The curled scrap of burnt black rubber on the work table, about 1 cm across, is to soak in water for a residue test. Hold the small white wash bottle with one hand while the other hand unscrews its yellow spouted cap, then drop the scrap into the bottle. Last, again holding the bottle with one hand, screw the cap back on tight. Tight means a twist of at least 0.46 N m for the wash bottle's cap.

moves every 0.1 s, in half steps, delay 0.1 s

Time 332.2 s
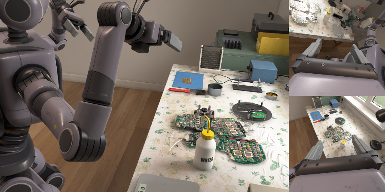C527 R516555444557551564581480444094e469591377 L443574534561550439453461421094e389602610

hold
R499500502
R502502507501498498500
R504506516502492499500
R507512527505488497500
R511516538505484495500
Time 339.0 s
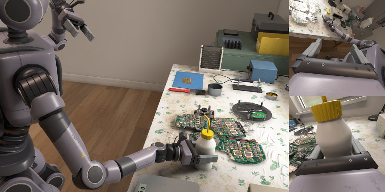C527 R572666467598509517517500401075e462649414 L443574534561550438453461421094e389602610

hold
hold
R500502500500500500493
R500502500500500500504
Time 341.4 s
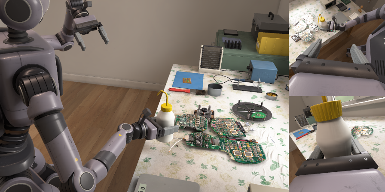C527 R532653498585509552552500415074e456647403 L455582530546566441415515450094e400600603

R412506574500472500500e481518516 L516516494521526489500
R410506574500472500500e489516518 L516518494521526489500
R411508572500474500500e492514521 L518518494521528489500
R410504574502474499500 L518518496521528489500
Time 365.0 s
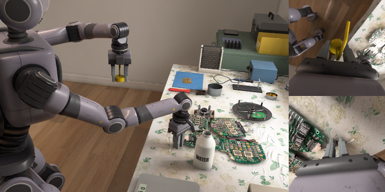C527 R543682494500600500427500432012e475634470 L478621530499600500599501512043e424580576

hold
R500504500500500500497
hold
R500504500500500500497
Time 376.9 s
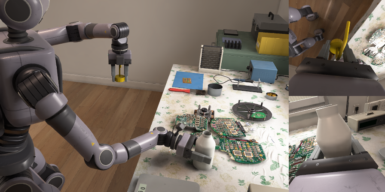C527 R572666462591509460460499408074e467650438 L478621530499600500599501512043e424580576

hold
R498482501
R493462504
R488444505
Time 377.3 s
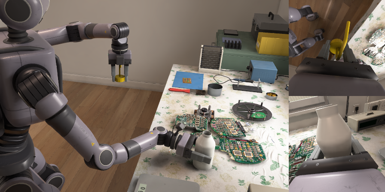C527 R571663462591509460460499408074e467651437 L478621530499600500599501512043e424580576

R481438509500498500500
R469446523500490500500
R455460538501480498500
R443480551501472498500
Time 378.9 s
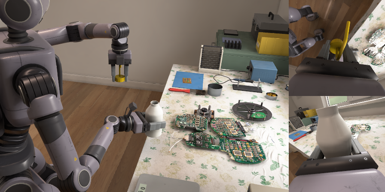C527 R519654508590509543543500410074e449656415 L478621530499600500599501512043e424580576

R426504561500464500500
R424504563500464500500
R424504561500464500500
R424504561502464501500
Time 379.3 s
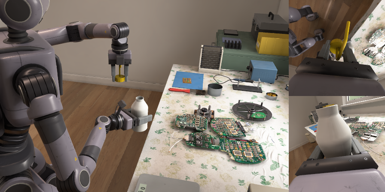C527 R505655520577509563564500423074e450655415 L478621530499600500599501512043e424580576

R425504559500464500500
R432504553500468500500 L500508500
R441504544500472500500 L500516500
R458504532500480500500 L500518500
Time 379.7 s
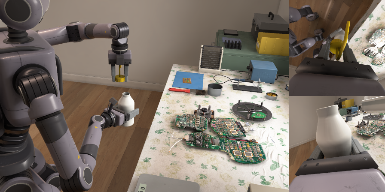C527 R489656533558509581581500442074e452655417 L478621530499600500599501512043e424580576

R474502520500488500500 L500514500
R485500510500492500500 L500508500
R495500505
hold
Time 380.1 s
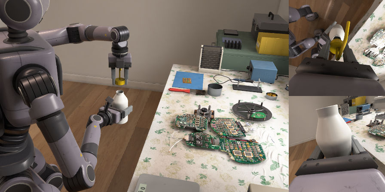C527 R482657538548509587587500451074e453655418 L478624530499600500599501512043e424582576

hold
hold
L500518500500500500504
L498536499
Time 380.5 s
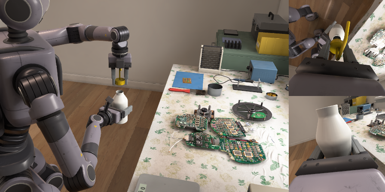C527 R482657538548509587588500452074e453655419 L478624530499600500599501512043e424582576

L498540501
L498536499
L500528500
L500520500
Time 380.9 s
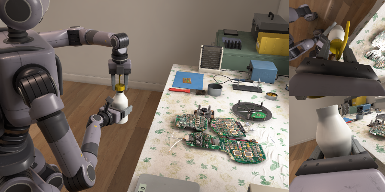C527 R482657538548509587588500452074e453655419 L478633530499600500599501512043e424587577

L500516500
L498516499
L498516499
L500514500
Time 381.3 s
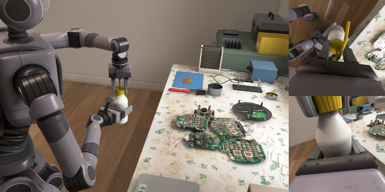C527 R482657538548509587588500452074e453655418 L478637530499600500599501512043e424588578

L500508500
L501504498501504498500
L500504500501524498500
L500504500498550499500
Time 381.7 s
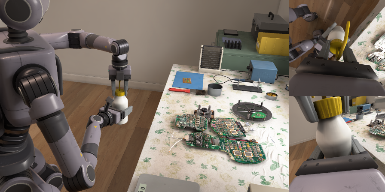C527 R482658538548509587587500452074e453655418 L478638530499600500599501511043e424589577

L500504500498576499500
L501504498498594499500
L501504498498602499500
L501504498496604499500
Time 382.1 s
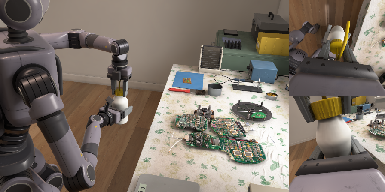C527 R482658538548509587587500451074e453655418 L478638530499600501592501460043e424589577

L501504498496604499500
L501504498496604499500
L501504498496604499500
L501504498496606499500
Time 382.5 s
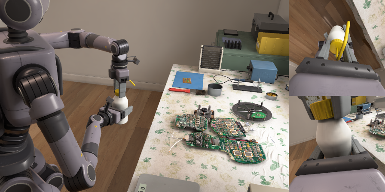C527 R482657538548510587587500452074e454655418 L478638531499600501537502407043e424588577

L501504496496606501500
L501504496496604501500
L501504496496604501500
L501504496496604501500
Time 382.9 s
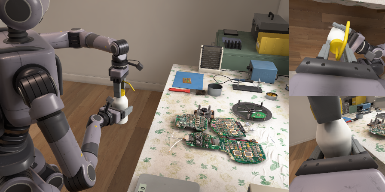C527 R482657538548510587587501452074e454655418 L478638531500600502452501412043e424588577

L499504496496604501500
L499504496496604501500
L499504496495606503500
L499504496495606503500
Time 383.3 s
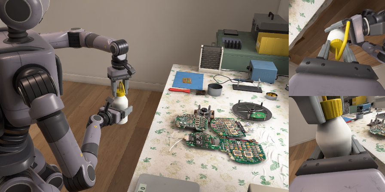C527 R482657538548509587587501452074e453655418 L478638531500600502404501471043e424588578

L499504496495604503500
L499504496498604501500
L499504496498604501500
L499504498497606503500
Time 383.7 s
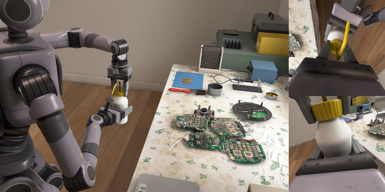C527 R482657538548509587588501452074e453655418 L478638531501600501412500547043e423588578

L499504498497606503500
L497504497498602501500
L497504497498588501500
L499504498499574502500
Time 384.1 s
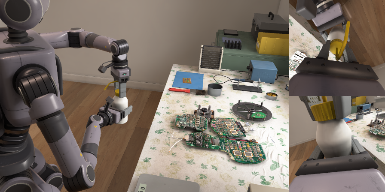C527 R482657538549509587587500451074e452656419 L478638531500600500468500595043e423588578

L499504498499560502500
L497504497499546502500
L497502497499530502500
L497502497500520500500
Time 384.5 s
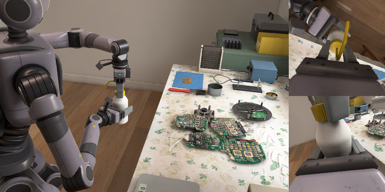C527 R482657538552509585585500447074e451656420 L478639531499600500500500600043e424588578

L499502498
hold
L499502498500512500540
L499502498500512500540
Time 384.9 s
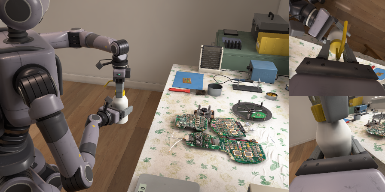C527 R482657538552509585585500448074e451656419 L478639531499600500503500600043e424588578

L499504498500512500540
L499504498500512500540
L499502498500512500540
L501500498501508498533
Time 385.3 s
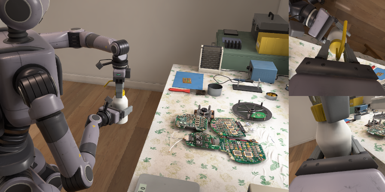C527 R481657539549509587587500451074e453655419 L478639530499600500505500600077e424588578

hold
hold
hold
hold
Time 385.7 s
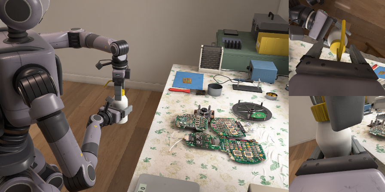C527 R482657538548509587588500452074e453655418 L478639530500600500508500600094e424588578

L498496499
L498480499
L500458500
L502434501
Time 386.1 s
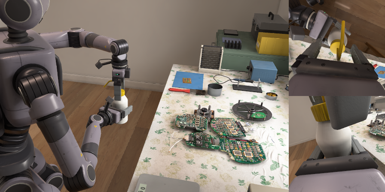C527 R482657538548509587588500452074e453655418 L478636530500600500508500600094e424586578

L498418501498500499500
L477422502499500489500
R503498497 L453436506497500479500
R514498487500504500500 L433458509496500470500e450492574
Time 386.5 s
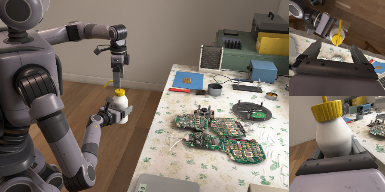C527 R482657538548509587588500452074e453655419 L476621530503600500508500600094e422579579

R531496475500510500500 L428478508497500466500e442506578
R552496460500516500500 L430488506497500466500
R570494446500520500500 L436490506497500472500
R581492436500524500500 L453494504497500481500
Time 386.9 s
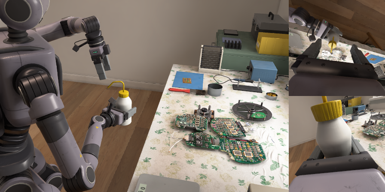C527 R489657533554509584584500446074e454654415 L461614532528596497508501600094e410578595

R586492432500526500500 L470496503497500487500
R587494430500526500500 L485498502500500494500
R589492428500526500500
R587494430500526500500
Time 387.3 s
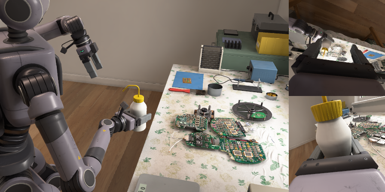C527 R507655518568509572573500431074e455650408 L454613533539592496508501600094e404579601

R587494430500526500500
R587492430500526500500e506490485
R585492429498526499500
R585492427498528499500
